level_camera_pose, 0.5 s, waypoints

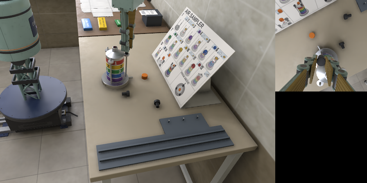R -14 443 790, 0 100 0, -37 0 -93, 25. Base. Camera 632, 4 66 75, 100 -7 0
R496611447500600500463500407025 B500500500

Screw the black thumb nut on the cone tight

R496611447500600500462500407040
